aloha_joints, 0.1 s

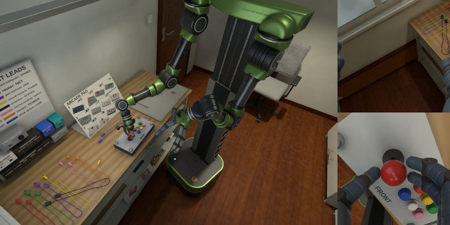R joints 9 17 65 39 -87 80, 558 -229 96, 0 -2 -100, -6 -100 2, 34, tips 0 -26 146, 12 24 146, -12 25 146. L joints 0 8 133 34 -98 69, 597 165 492, 85 5 -53, -16 -93 -34, 126, tips 0 75 145, 12 -75 147, -12 -74 146. Torso joints 795. Base. Camera 955 525 1184, -49 -49 -72, -75 65 7
[-0.002, 0.143, 2.322, 0.598, -1.708, 1.202, 1.00, 0.000, 0.075, 0.145, 0.012, -0.075, 0.147, -0.012, -0.074, 0.146, 0.157, 0.289, 1.138, 0.678, -1.516, 1.401, 0.27, 0.000, -0.026, 0.146, 0.012, 0.024, 0.146, -0.012, 0.025, 0.146, 0.795, 0.000, 0.000, 0.000]

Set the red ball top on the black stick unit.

[-0.002, 0.142, 2.323, 0.598, -1.709, 1.202, 1.00, 0.000, 0.075, 0.145, 0.012, -0.074, 0.147, -0.012, -0.074, 0.146, 0.125, 0.434, 0.920, 0.511, -1.827, 0.843, 0.26, 0.000, -0.025, 0.146, 0.012, 0.024, 0.146, -0.012, 0.025, 0.146, 0.795, 0.000, 0.000, 0.000]
